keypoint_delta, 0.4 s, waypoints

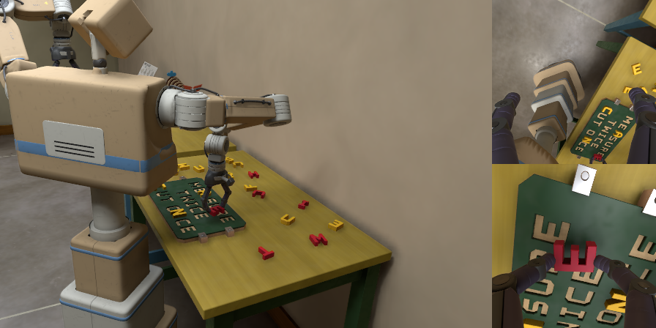R -74 653 1264, 1 100 0, -76 0 -65, 44, tips 0 -30 146, 0 31 146. L -681 299 1541, 0 100 0, 58 0 82, 126, tips 0 75 146, 0 -74 147. Base. Camera 701, 2 36 93, 100 -5 0

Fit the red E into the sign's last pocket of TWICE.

R444516524495500482504500520t500514496i500479494 L498501501500499499500500499 B500499501
